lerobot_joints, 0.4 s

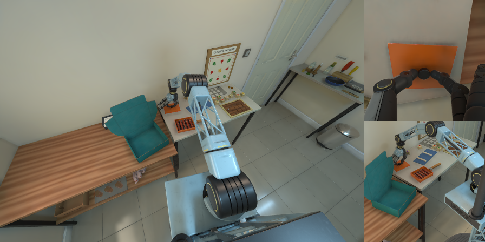R joints 1 70 10 57 -4 50 -87, 958 84 37, 7 10 -99, -3 99 10, 30, tips 0 -28 176, 30 123 158, 0 25 178, -30 124 157. Torso joints 611. Camera 15 186 918, 62 -14 -77, -22 -98 0
{"j1.pos": 0.7, "j2.pos": 69.6, "j3.pos": 9.5, "j4.pos": 56.6, "j5.pos": -4.2, "j6.pos": 50.0, "j7.pos": -86.7, "grip.pos": 20, "thumb_x.pos": 0.0, "thumb_y.pos": -28.1, "thumb_z.pos": 175.7, "index_x.pos": 30.3, "index_y.pos": 123.1, "index_z.pos": 158.5, "middle_x.pos": 0.0, "middle_y.pos": 25.2, "middle_z.pos": 177.8, "ring_x.pos": -30.3, "ring_y.pos": 124.4, "ring_z.pos": 157.2, "t1.pos": 611.1}

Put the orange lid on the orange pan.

{"j1.pos": 0.8, "j2.pos": 69.2, "j3.pos": 9.5, "j4.pos": 56.8, "j5.pos": -4.2, "j6.pos": 50.1, "j7.pos": -86.7, "grip.pos": 6, "thumb_x.pos": 0.0, "thumb_y.pos": -10.9, "thumb_z.pos": 169.9, "index_x.pos": 30.3, "index_y.pos": 119.6, "index_z.pos": 161.0, "middle_x.pos": 0.0, "middle_y.pos": -0.1, "middle_z.pos": 168.2, "ring_x.pos": -30.3, "ring_y.pos": 119.4, "ring_z.pos": 161.7, "t1.pos": 611.2}
